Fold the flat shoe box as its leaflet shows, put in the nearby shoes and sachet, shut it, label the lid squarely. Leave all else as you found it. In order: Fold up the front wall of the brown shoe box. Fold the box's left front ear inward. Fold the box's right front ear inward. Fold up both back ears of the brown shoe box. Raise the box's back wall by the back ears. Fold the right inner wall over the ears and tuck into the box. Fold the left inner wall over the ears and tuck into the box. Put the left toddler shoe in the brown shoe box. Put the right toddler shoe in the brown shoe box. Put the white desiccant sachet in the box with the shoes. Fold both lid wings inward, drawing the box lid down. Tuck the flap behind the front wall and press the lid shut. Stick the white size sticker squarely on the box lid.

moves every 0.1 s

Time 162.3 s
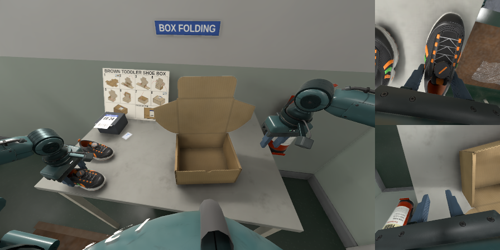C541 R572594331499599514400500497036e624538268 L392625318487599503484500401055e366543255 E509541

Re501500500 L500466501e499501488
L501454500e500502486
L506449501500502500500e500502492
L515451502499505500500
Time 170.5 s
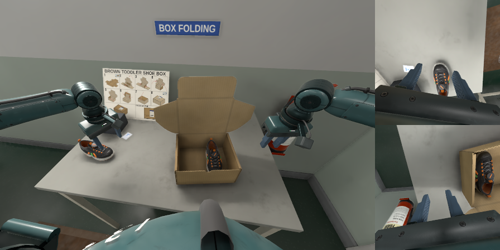C541 R572594331499599514400500497036e624538268 L419602343489599508443500418067e375542283 E509541

L447506516500484500500e493499488
L447506516500483501500e495500491
L448506515500484501500e497502495
L456504513501486501500e498501497
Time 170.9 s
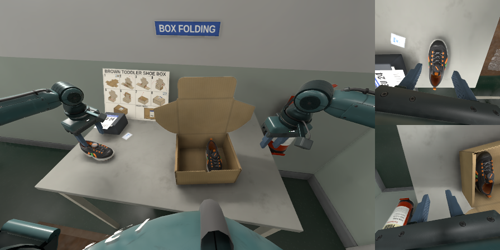C541 R572595331499599514400500497036e624539268 L400604349487599505461499408067e373542279 E509541

L475502507501492500500e499500499
L493500503e500499500
hold
hold
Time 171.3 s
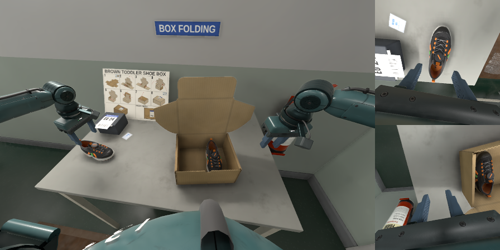C541 R572594331499599514400500497036e624539268 L391605352487599504470500404067e372542279 E509541

hold
hold
L501500500
hold
hold
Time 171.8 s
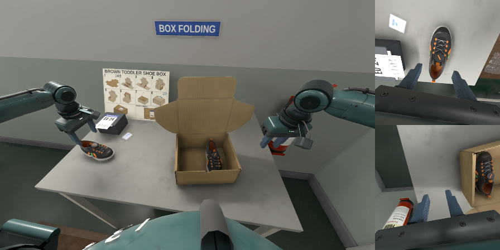C541 R572595331499599514400500497036e624539268 L391605352487599504470500405067e373542279 E509541

L489516502500497500513
L480531504500495501500
L483542503
L493543501500499500500
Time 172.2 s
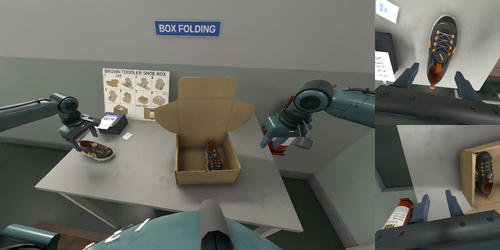C541 R572594331499599514400500497036e624539268 L386618353486599503474500403080e373544280 E509541

L499537500
L500528500
L500515500
hold
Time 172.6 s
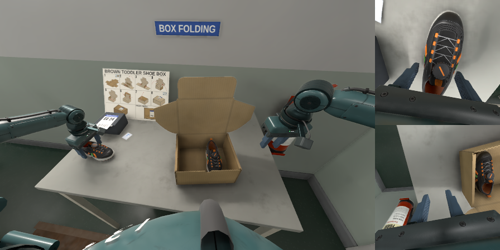C541 R572594331499599514400500497036e624539268 L385628353487599503475500403080e375547283 E509541

hold
hold
hold
L500500500500500500469
hold
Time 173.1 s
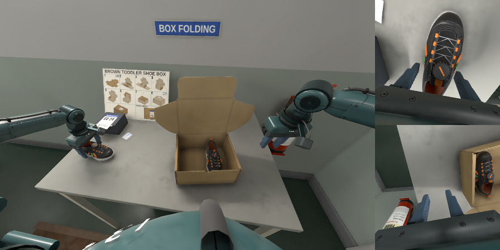C541 R572594331499599514400500497036e624539268 L385628353487599504475500403073e375547283 E509541

hold
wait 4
L500500500500500500493
L500500500500500500504
hold
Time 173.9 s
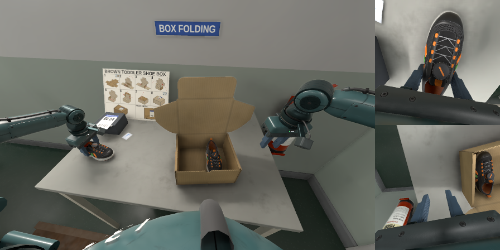C541 R572594331499599514400500497036e624539268 L385628353486599503475500403055e375547283 E509541

L500497500
L500486500
L500471500
L500456500500499500500
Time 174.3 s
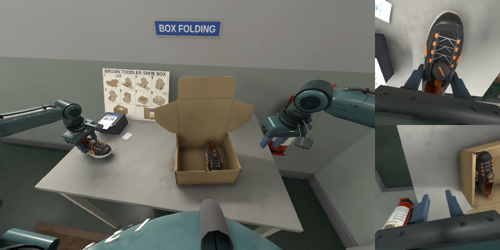C541 R572594331499599514400500497036e624539268 L385620353486599504475500403055e374546281 E509541

L503447500500500500500
L513449497500503500500
Re499500500 L525456493499507500500e498489496
L539472489499512500500
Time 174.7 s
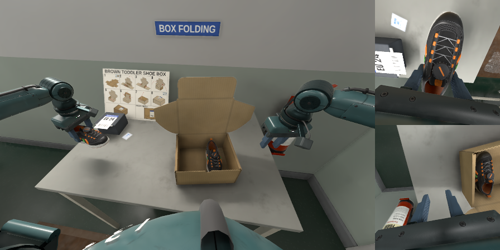C541 R572595331499599514400500497036e624539268 L390602352486599504470500405055e372542278 E509541

L550487486500515500500
L555497484500516500500
L556498484499516499500
L556499484499517499500
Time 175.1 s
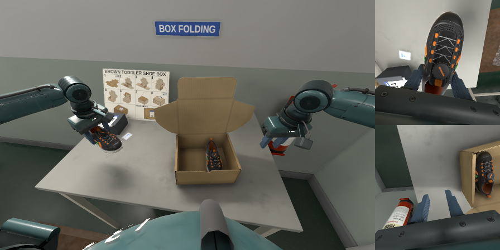C541 R572595331499599514400500497036e624539268 L415598344488599507447500415055e374541281 E509541

Re499500500 L557499484500517499500e510496519
L556499484500517499500e513495522
L556499484499516499500e517495526
L556499483499516499500
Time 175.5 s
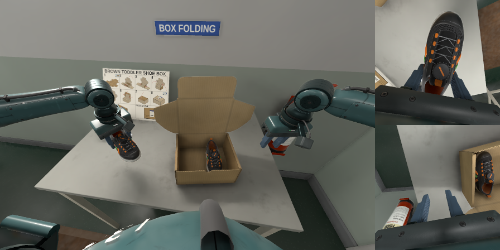C541 R572594331499599514400500497036e624538268 L438598338490599510428500430055e379539290 E509541

L556499484500517500500
L557499487500517500500
L557500490500517499500
L557500498499518499500
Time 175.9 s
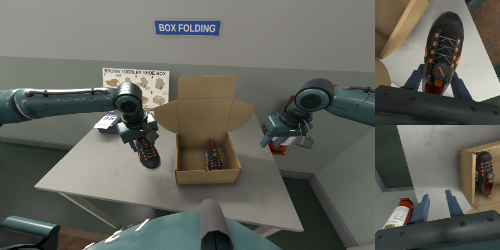C541 R572594331499599514400500497036e624538268 L458597333492599512415499447055e391538304 E509541

L557500505500519499500e544497533
L557501511500519499500e546498530
L557501515500519499500e548498526
L556501516500518500500
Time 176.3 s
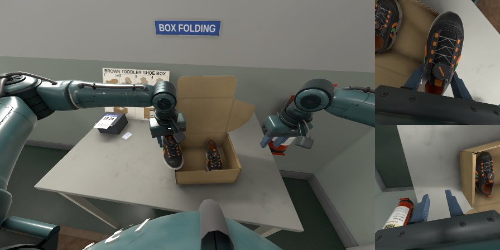C541 R572594331499599514400500498036e624538268 L485597337496599513403499475055e410537317 E509541

L555501516500518500500
L548500514500516499500
L538501511501513499500
L521500507501507499500
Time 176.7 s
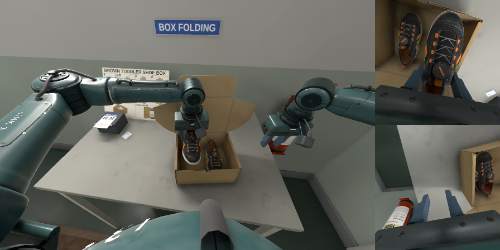C541 R572593331499599514400500497036e624538268 L503598342499599514400499496055e428538323 E509541

hold
hold
hold
hold
hold
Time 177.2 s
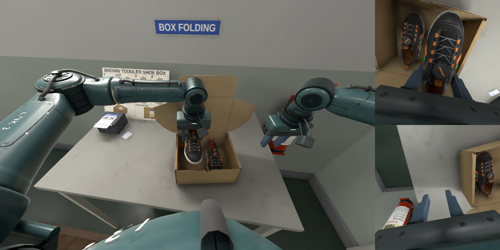C541 R572593331499599514400500497036e624538268 L504597343499599514400500497055e430539323 E509541

L499500500
hold
hold
hold
L500515503
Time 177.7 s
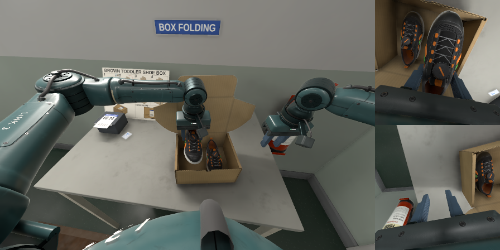C541 R572593331499599514400500497036e624538268 L504598343499599514400500496055e430539323 E509541

L500531506
L500545505
L500548502
L500545499e503521499
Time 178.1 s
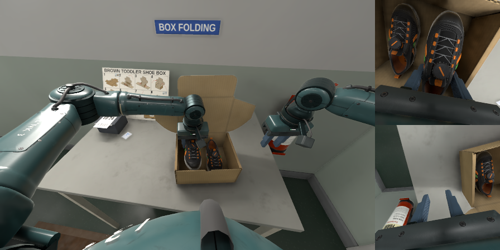C541 R572593331499599514400500497036e624538268 L504614345499599514400500497055e431547323 E509541

L500537500e504516499
L500525500
L500514500
L500506499
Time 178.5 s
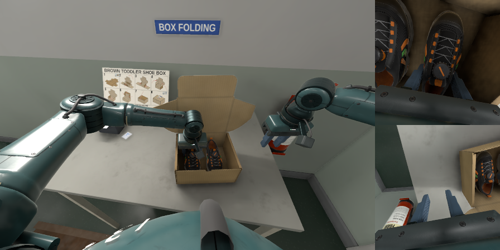C541 R572593331499599514400500497036e624538268 L504626345500599514400500496055e432553323 E509541

hold
hold
hold
L500500500500500500512
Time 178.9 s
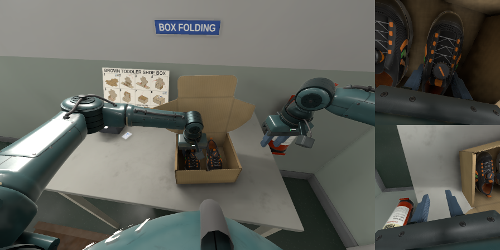C541 R572593331499599514400500497036e624538268 L504626345499599514400500497056e432553323 E509541

hold
L500500500
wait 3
L500498500
L500488500
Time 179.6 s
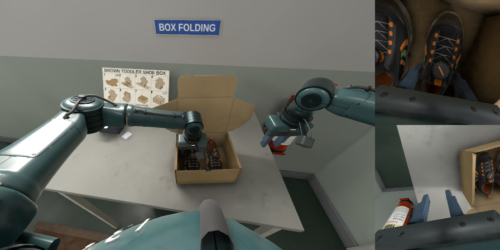C541 R572593331499599514400500497036e624538268 L504625345499599514400500497067e432553323 E509541

L500474500
L500460499
L499452499499500500500e494473501
L492449498499499500500
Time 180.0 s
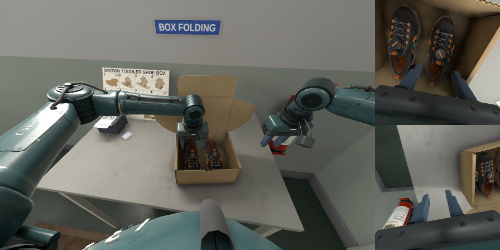C541 R572593331499599514400500497036e624538268 L504611344500599514400500497067e430545323 E509541

L483454496499498500500
L467468495499495500500
L454482494499493500500
L448494493498492500500
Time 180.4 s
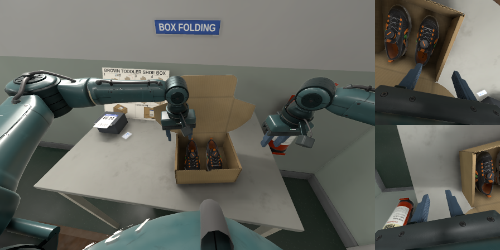C541 R572593331499599514400500497036e624538268 L489596342499599513401500489067e418538320 E509541

L446497493498492500500e453496479
L446499493498492500500
L447499493498492500500
L446499493498492501500
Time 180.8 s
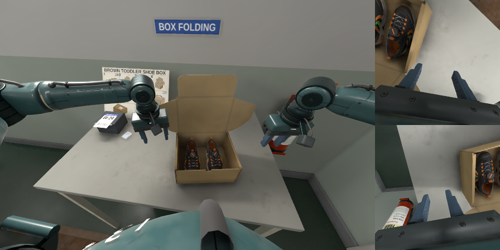C541 R572593331499599514400500497036e624538268 L469595339498599510402501479067e398538310 E509541

L446499493498492501500
L446499493498492500500
L447499495499492500500
L448502503500489500500e472500465
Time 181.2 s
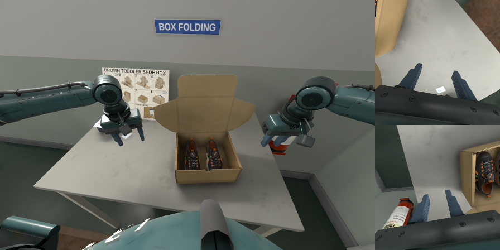C541 R572593331499599514400500497036e624538268 L444595337498600508406500466067e382539295 E509541

L450505513501486501500
L461510528502482502500
L471514540504480503500
L479516548505479504500
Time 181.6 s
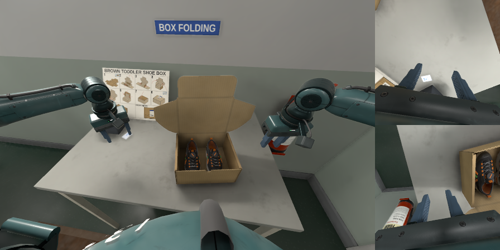C541 R572594331499599514400500497036e624538268 L430599347494599510416500446067e379541290 E509541

L482516550505479505500
L484517550505478505500
L485517550505479505500e525503529
L485516547504480505500
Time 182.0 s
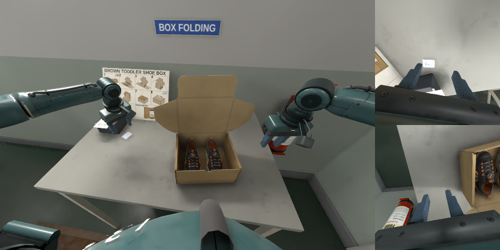C541 R572593331499599514400500497036e624538268 L422607370483598512439499421067e387543300 E509541

L487513543504482505500
L493508526503489503500
hold
L501500502
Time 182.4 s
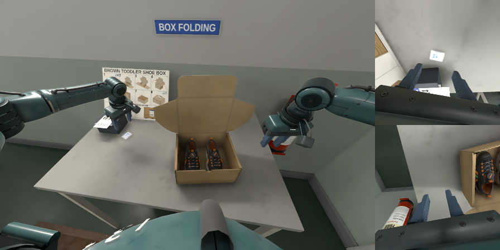C541 R572593331499599514400500497036e624538268 L419609378478597513450500413067e394544307 E509541

hold
L501500501500500500500
hold
L499502500500500500460
